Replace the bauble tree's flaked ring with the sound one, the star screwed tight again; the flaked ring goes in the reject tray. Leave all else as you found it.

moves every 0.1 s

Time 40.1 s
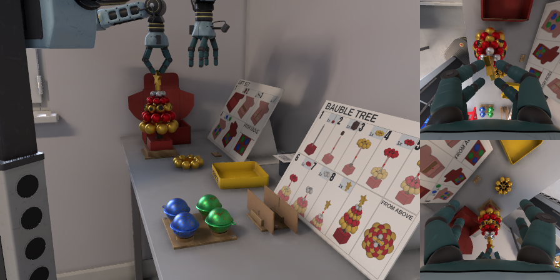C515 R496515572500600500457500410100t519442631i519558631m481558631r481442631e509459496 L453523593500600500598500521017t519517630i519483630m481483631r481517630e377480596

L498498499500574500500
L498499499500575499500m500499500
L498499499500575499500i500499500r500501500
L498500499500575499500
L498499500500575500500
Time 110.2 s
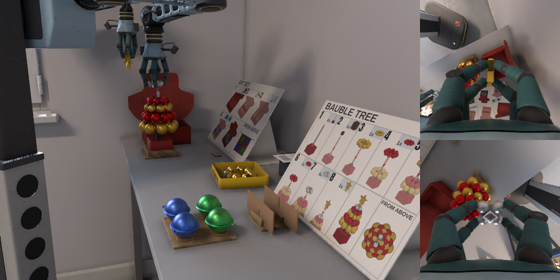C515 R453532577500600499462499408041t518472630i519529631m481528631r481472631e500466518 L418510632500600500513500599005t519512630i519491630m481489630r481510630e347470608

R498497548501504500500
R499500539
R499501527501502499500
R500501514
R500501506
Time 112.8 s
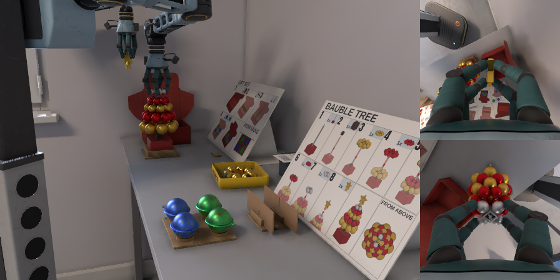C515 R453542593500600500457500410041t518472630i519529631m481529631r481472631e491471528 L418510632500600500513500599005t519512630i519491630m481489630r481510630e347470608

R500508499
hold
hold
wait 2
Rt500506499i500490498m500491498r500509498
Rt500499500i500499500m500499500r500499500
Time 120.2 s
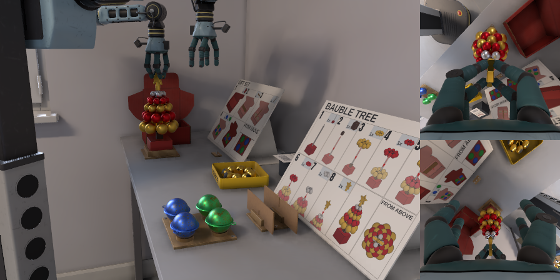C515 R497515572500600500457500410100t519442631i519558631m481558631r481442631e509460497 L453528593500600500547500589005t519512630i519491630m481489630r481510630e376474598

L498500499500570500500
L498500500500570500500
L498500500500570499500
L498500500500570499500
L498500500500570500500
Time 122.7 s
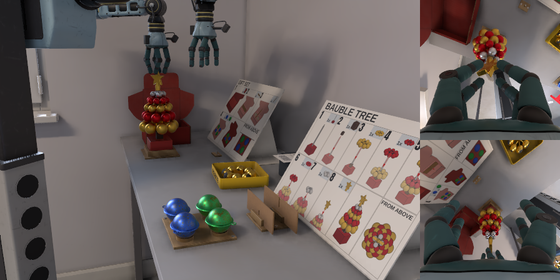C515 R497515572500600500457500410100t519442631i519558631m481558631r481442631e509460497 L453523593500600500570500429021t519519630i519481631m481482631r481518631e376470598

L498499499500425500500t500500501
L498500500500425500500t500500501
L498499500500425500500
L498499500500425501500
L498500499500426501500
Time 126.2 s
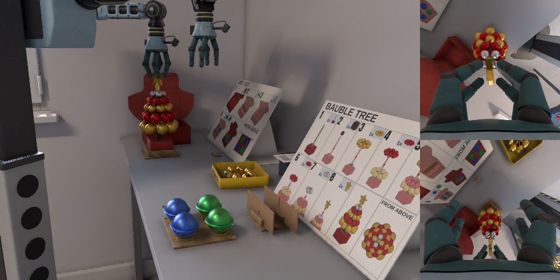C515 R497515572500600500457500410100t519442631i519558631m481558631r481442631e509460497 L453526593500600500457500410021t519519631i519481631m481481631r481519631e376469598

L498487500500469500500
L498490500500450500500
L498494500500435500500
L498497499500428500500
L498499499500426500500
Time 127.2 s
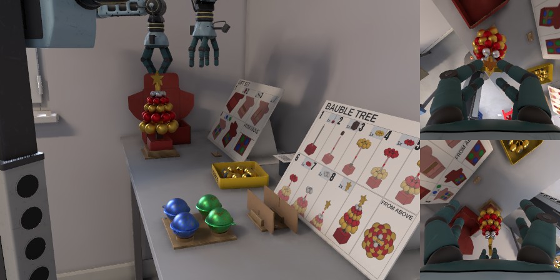C515 R497515572500600500457500410100t519442631i519558631m481558631r481442631e509460497 L453523593500600500599500487021t519519631i519481631m481481631r481519631e376469599

L498500500500425501500e502507498
L498500500500425501500
L498502499500429501500
L498506499501435500500
L498510499501450500500t500495500i500505500m500505500r500495500
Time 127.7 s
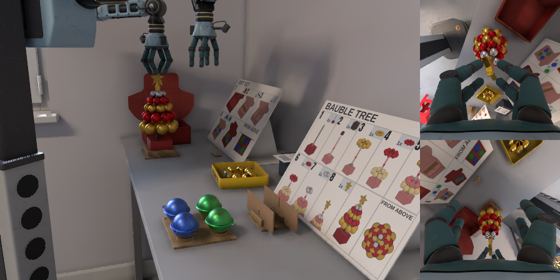C515 R497515572500600500457500410100t519442631i519558631m481558631r481442631e509460497 L453524593500600500563500578021t519519631i519481631m481481631r481519631e376471598

L498513500500468500500
L498511500500492500500t500495500i500505500r500495500
L499507500500516500500t500495500m500505500r500499500
L499503499500539500500t500496500i500500499m500505500r500501500
L499500499500557500500t500498499i500505498m500503499r500495499
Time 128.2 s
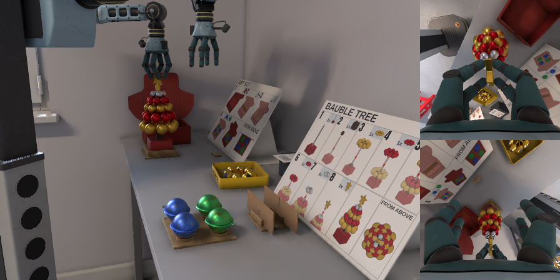C515 R497515572500600500457500410100t519442631i519558631m481558631r481442631e509460497 L453528593499600500569501573010t519511631i519484631m481488631r481516631e376473598

L498500499500568499500t500493496i500515494m500511495r500485494
L498500500500573499500t500488494i500524489m500519490r500476489
L498499500500574499500t500485492i500527486m500523486r500474486
L498499500500574500500t500484492i500528485m500525485r500473485
L498499500500574500500
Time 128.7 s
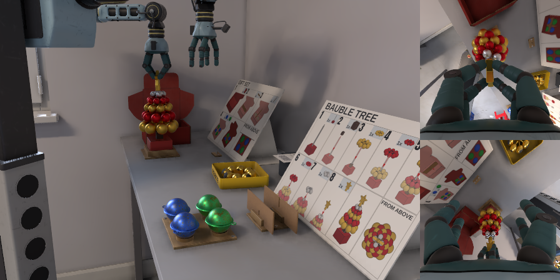C515 R497515572500600500457500410100t519442631i519558631m481558631r481442631e509460497 L453528593500600500597500476006t519510630i519488630m481490630r481512630e376471598

L499499500500575500500t500483491i500528484m500525485r500473484
L498499500500575499500
L498499499500575499500
L498499499500574499500m500526484
L499499500500574500500i500529483r500472484
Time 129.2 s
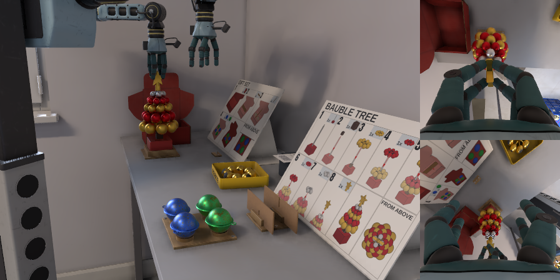C515 R497515572500600500457500410100t519442631i519558631m481558631r481442631e509460497 L453528593500600500525500403006t519510630i519488630m481490630r481512630e376470598

L499499500500569500500t500491496i500515493m500514493r500485493
L499499500500561500500t500499500i500499500m500499500r500501500
L499497499500545500500t500502500i500498500m500498500r500502500
L498495499500526500500t500504500i500496500m500496500r500504500
L498491500500506500500t500504500i500497500m500496500r500503500
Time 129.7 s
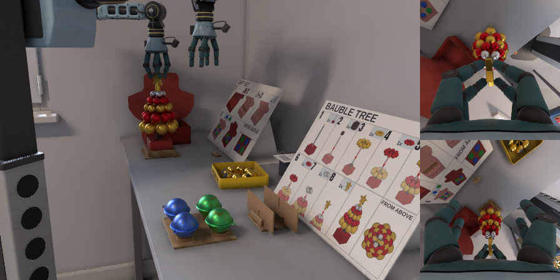C515 R497515572500600500457500410100t519442631i519558631m481558631r481442631e509460497 L453527593500600500456500410013t519513630i519483631m481487630r481516631e376469598

L498487500500489500500
L498487500500470500500
L498490499500450500500t500503500i500499500m500498500r500501500
L499494499500435500500t500503501i500499500m500497501r500501500
L499497499500428500500t500503501i500499500r500501500
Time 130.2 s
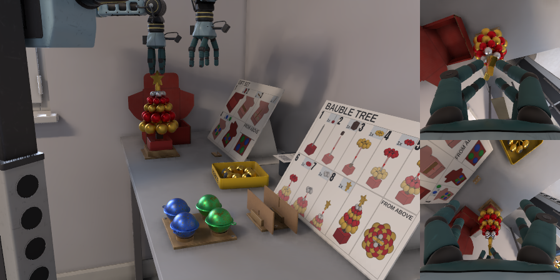C515 R497515572500600500457500410100t519442631i519558631m481558631r481442631e509460497 L453523593500600500513500401019t519517631i519482631m481483630r481518631e376467599

L499499499500426500500m500498501r500501500
L498499499500425500500
L498499499500425500500t500501500m500499500
L498499500500425500500
L498500500500425500500
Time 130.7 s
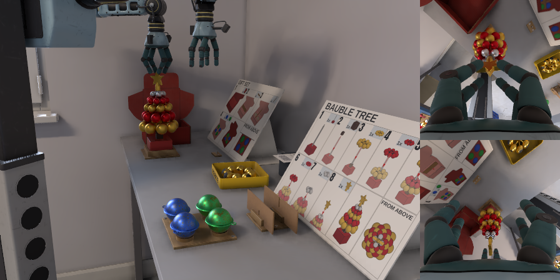C515 R497515572500600500457500410100t519442631i519558631m481558631r481442631e509460497 L453523593500600500594500465021t519519631i519481631m481481631r481519631e376468598

L498500500500425500500
L498500499500425500500
L498499499500425500500
L499502499500429500500
L499506500500435500500
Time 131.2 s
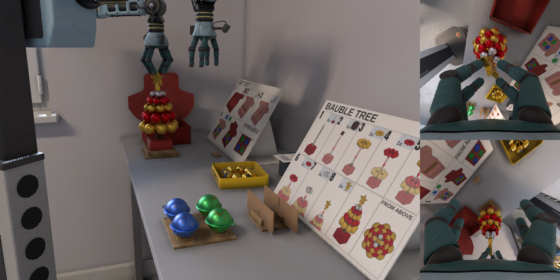C515 R497515572500600500457500410100t519442631i519558631m481558631r481442631e509460497 L453523593500600500575500566021t519519631i519481631m481481631r481519631e376469599

L499510500500449500500t500495500i500505500m500505500r500495500
L498513500500468500500
L498511499500484500500t500495500i500505500
L498507499t500495500i500499500m500505500
Lt500499500i500501500m500501500r500499500
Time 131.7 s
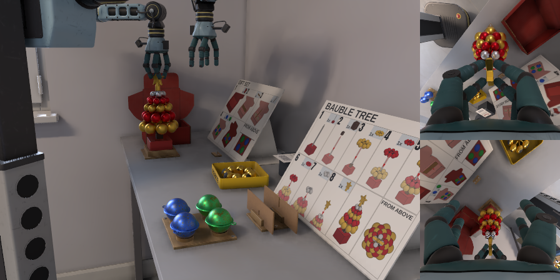C515 R497515572500600500457500410100t519442631i519558631m481558631r481442631e509460497 L453528593500600500545500589011t519512631i519485631m481487631r481515631e376471598

Lt500494497i500511496m500510496r500489496
Lt500487493i500523489m500521489r500478489
Lt500481490i500531482m500529482r500469482
L498499499500503500500t500482490i500531481m500529482r500470481
L498499499500515500500t500481489i500532480m500530480r500469480
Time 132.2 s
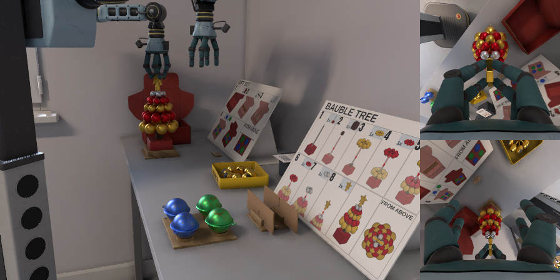C515 R497515572500600500457500410100t519442631i519558631m481558631r481442631e509460497 L453528593500600500547500588005t519510629i519488630m481490630r481512630e376471598

L498499500500531500500
L498498500500550500500i500532479r500468480
L498498499500563500500m500531480
L498499499500571499500
L498499499500573499500
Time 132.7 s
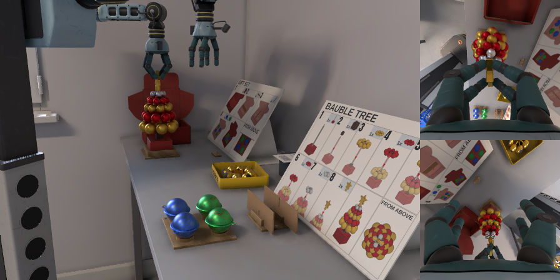C515 R497515572500600500457500410100t519442631i519558631m481558631r481442631e509460497 L453528593500600500596501529005t519510629i519488630m481490630r481512630e376470598

L498499500500574499500
L498499500500574499500
L499499500500575499500
L499498500500575499500
L499498500501575500500
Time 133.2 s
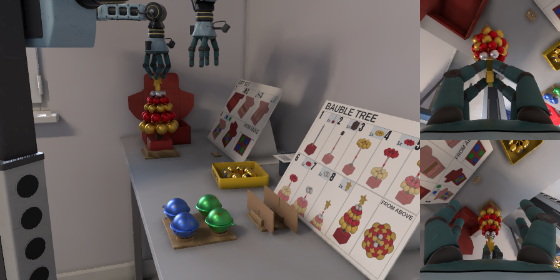C515 R497515572500600500457500410100t519442631i519558631m481558631r481442631e509460497 L453528593500600500571500429005t519510629i519488630m481490630r481512630e376470598

L498499500501574500500
L498499499500574499500
L498499499499573499500t500485493i500526486m500524486r500475486
L499499500499566499500t500495498i500509496m500509496r500491496
L499498499500555500500t500501500i500499500m500499500r500501500
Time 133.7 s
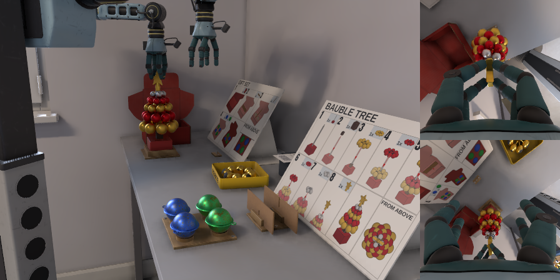C515 R497515572500600500457500410100t519442631i519558631m481558631r481442631e509460497 L453528594500600500476500403007t519511630i519487630m481489630r481513630e376469599

L499496499500535500500t500503500i500497500m500497500r500503500
L499493499500516500500t500504500i500496500m500496500r500503500
L499489499500496500500
L498486500500480500500
L498488500500459500500t500502500m500497500r500501500
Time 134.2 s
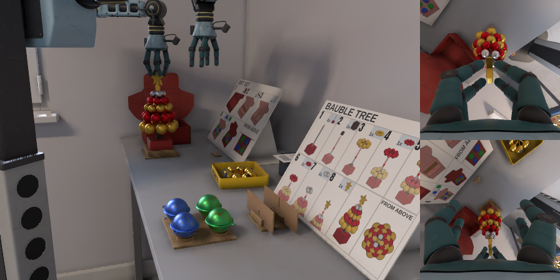C515 R497515572500600500457500410100t519442631i519558631m481558631r481442631e509460497 L453524593500600500468500405016t519515630i519483630m481485630r481516630e376467599

L498492500500442500500t500503501i500499500m500497501r500502500
L498496499500431500500t500503501i500498500m500497501
L498498499500427500500r500502501
L498499499500425500500t500502501m500498501
L498500500500425500500i500499501e502506499
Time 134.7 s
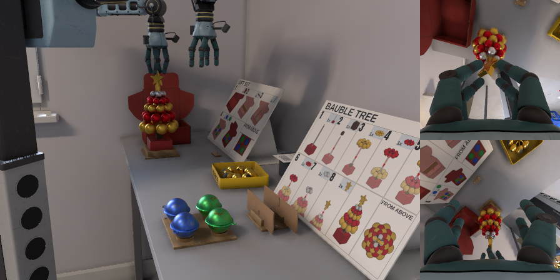C515 R497515572500600500457500410100t519442631i519558631m481558631r481442631e509460497 L453523593500600500562500422021t519519631i519481631m481482631r481519631e376467599

L498500500500425500500m500499500
L499499500500425500500
L498500499500425500500
L499499499500425501500
L498499499500425501500
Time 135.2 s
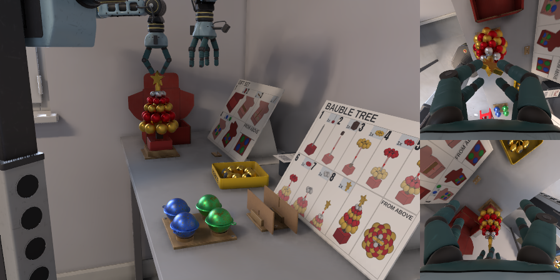C515 R497515572500600500457500410100t519442631i519558631m481558631r481442631e509459497 L453523593500600500598500519022t519519631i519480631m481481631r481519631e376468599

L499500500500426501500
L498504499501432500500
L498509499501441500500t500495500i500506500m500505500r500494500
L498512499500459500500
L498512500t500494500i500506500r500494500
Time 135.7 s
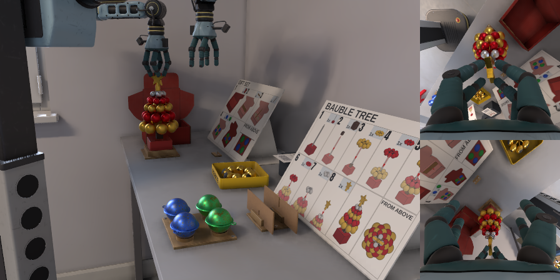C515 R497515572500600500457500410100t519442631i519558631m481558631r481442631e509459497 L453526593500600500550500586014t519515631i519485632m481485631r481514631e376470598

L499509500500505500500t500494500i500506500m500505500r500499500
L498506500500528500500t500496500i500501500m500505500
L498502499500549500500t500495497i500509496m500507497r500491496
L498500499500563500500t500491495i500519491m500515493r500481491
L498500499500571500500t500488494i500523489m500517491r500477489
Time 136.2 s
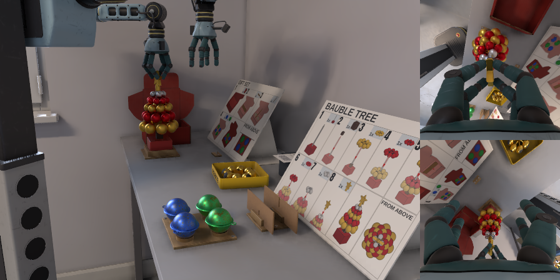C515 R497515572500600500457500410100t519442631i519558631m481558631r481442631e509459497 L453528593499600500587501549007t519511630i519488631m481490630r481513631e376471598

L498499499500574499500t500487494i500523488m500519490r500477488
L498499499500574499500t500485493i500526486m500522488r500474487
L499499500500574499500t500485492r500474486
L499499499500574500500
L499499499500575500500
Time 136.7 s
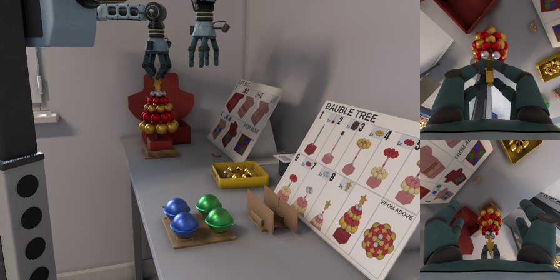C515 R497515572500600500457500410100t519442631i519558631m481558631r481442631e509459497 L453528593499600500585501447006t519510630i519488631m481490630r481512630e376470598

L499499499500575500500i500527485m500523487
L499499500500575499500t500485492i500527484m500524486r500473485
L498499500500574499500i500528484
L498499499500573499500t500488494i500522489m500519490r500479489
L499499499500565500500t500496498i500508497m500507497r500493497
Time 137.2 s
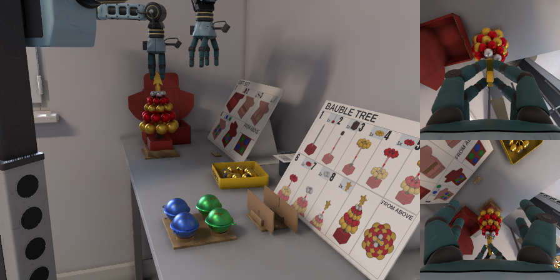C515 R497515572500600500457500410100t519442631i519558631m481558631r481442631e509459497 L453528594500600501493501400006t519511630i519488631m481489630r481512631e376469598

L499499499500555500500t500501500i500499500m500499500r500501500
L499499499499535500500t500503500i500497500m500497500r500503500
L498499499499518500500t500505500i500495500m500495500r500504500
Lt500504500
Lt500502500
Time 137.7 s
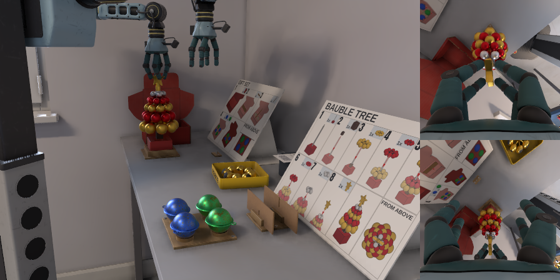C515 R497515572500600500457500410100t519442631i519558631m481558631r481442631e509459497 L453528593500600500455500411017t519516630i519483631m481484630r481517631e376468598

Li500498500m500498500r500502500
Lt500502501m500498501
L498498500m500498501
L499496500t500502501r500501500
L499492499500495500500m500498500
L499487499500486500500t500501500m500499500
L498487499500469500500t500501500m500499500
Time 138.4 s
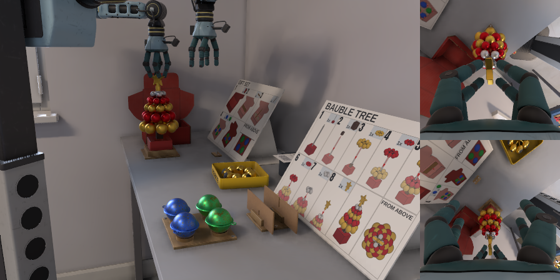C515 R497515572500600500457500410100t519442631i519558631m481558631r481442631e509459497 L453526593500600500459500409021t519518631i519481631m481481631r481518631e376467598

L498489500501450500500
L498494500501436500500
L498497500500428500500
L498499499500426500500
L498500499500425500500
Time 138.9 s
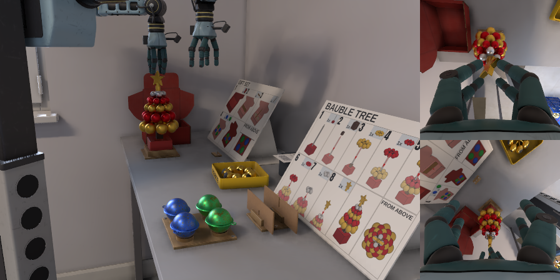C515 R497515572500600500457500410100t519442631i519558631m481558631r481442631e509459497 L453523594500600500544500410022t519519631i519481631m481481631r481519631e376467599

L498499499500425500500
L499499499500425500500
L499499500500425500500
L498500500500425500500
L498500500500425500500
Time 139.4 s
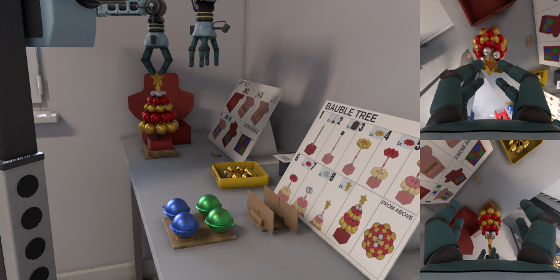C515 R497515572500600500457500410100t519442631i519558631m481558631r481442631e509459497 L453523593500600500600500497022t519519631i519481631m481481631r481519631e376467599

L498500499500425501500
L498502499500429501500
L498506499500435501500
L498510499500449500500t500495500i500505500m500505500r500496500
L499513499500468500500
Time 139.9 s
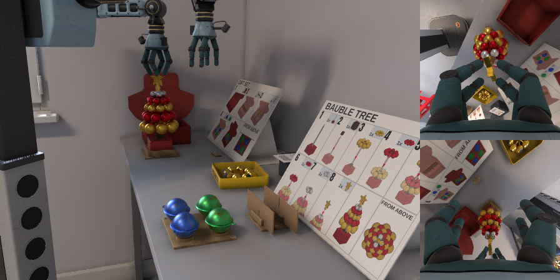C515 R497515572500600500457500410100t519442631i519558631m481558631r481442631e509459497 L453525593500600500558500582020t519518631i519482631m481482631r481518631e376468598

L499511500500492500500t500495500i500505500m500505500r500496500
L499507500500517500500t500495500i500506500m500505500r500501500
L498503499500539500500t500498499i500505498m500504499r500496499
L498500499500557499500t500491495i500517492m500515493r500483493
L498500500500568499500t500484491i500526485m500524486r500473486
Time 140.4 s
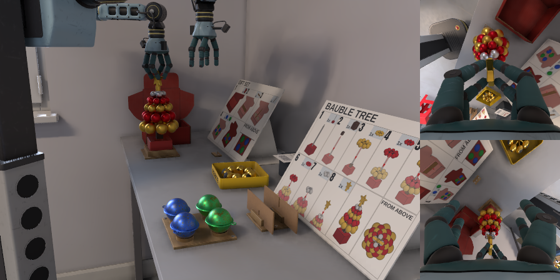C515 R497515572500600500457500410100t519442631i519558631m481558631r481442631e509459497 L453528593499600500575501566008t519512630i519488631m481490630r481514630e376469598

L498499500500573499500t500481490i500529482m500527483r500470483
L498499500501574500500t500480489i500533479m500530480r500468480
L499499499501574499500t500478488i500534477m500532478r500466478
L499499499500574499500m500532477
L499498499500574499500
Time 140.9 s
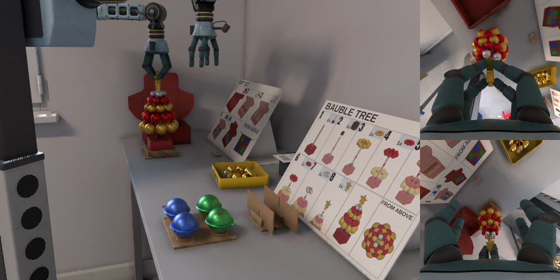C515 R497515572500600500457500410100t519442631i519558631m481558631r481442631e509459497 L453528593500600500594500466005t519510629i519489630m481491629r481512630e376469598

L499498499500575500500
L499499499500575500500
L499499499500575500500
L498499499500574499500
L498499499500569499500t500489495i500519491m500518491r500482491
